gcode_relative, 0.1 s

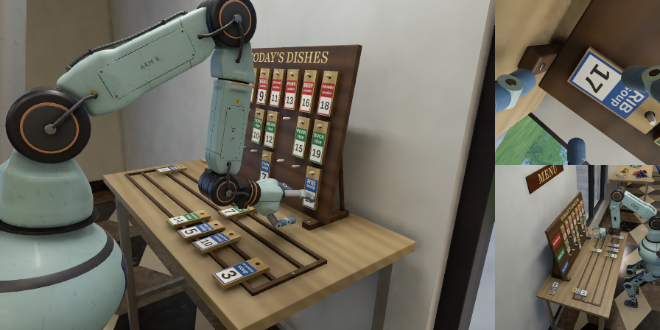R 511 -40 835, 93 -3 -37, 37 7 93, 80, tips 0 -47 146, 43 24 146, -43 23 146. Base. Camera -85 -668 1201, 54 79 -29, 82 -57 1

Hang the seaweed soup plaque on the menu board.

G91 G1 X-14.5 Y-14.8 Z3.4 A-2.6 B5.4 C-1.1 S84.1
